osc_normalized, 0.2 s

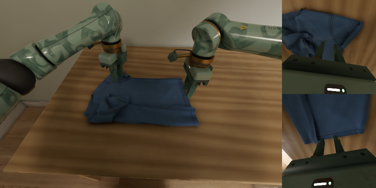R 537 -162 855, -9 0 -100, 99 6 -9, 30. L 600 122 860, -5 -1 -100, 93 -37 -4, 30. Base. Head 3 50. Camera 223 4 1199, 64 3 -77, 5 -100 0

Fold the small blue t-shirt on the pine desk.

[0.103, 0.012, 0.150, -0.010, -0.084, -0.001, 0.45, 0.073, 0.026, 0.154, 0.008, -0.055, -0.001, 0.45, 0.000, 0.000, 0.000, 0.000, 0.000]
